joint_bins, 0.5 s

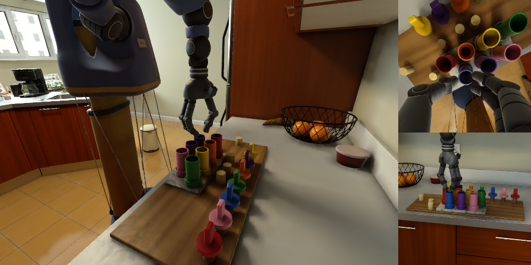R joints -38 121 15 131 -55 1 -74, 521 -462 136, 0 -1 -100, -77 -64 0, 28, tips 0 -25 177, 15 25 179, -15 25 178. Torso joints 844. Base. Camera 617 -1074 365, -15 92 -37, 99 15 -2

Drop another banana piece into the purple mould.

103 155 151 134 140 125 160 54 128 128 128 128 127 128 128 127 128 128 128 128 128
